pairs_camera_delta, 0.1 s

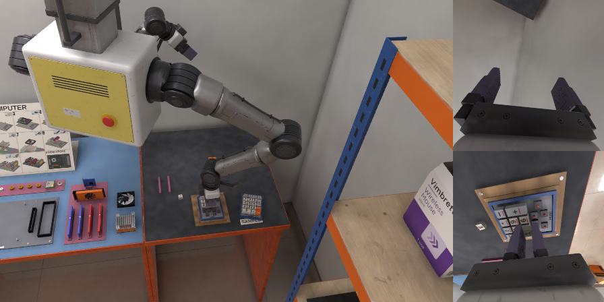R -65 198 1561, -6 71 70, 20 70 -69, 15. L -152 -393 1507, 56 36 75, -43 -65 63, 94. Base. Camera 1298, 7 -71 -70

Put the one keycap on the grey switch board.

R: position x=-18 y=+11 z=-10 rotation rx=-0.2 ry=+0.5 rz=+0.5 grip=-5 | L: position x=+0 y=+0 z=+0 | base forward=+0 left=+0 turn_left=+0.0
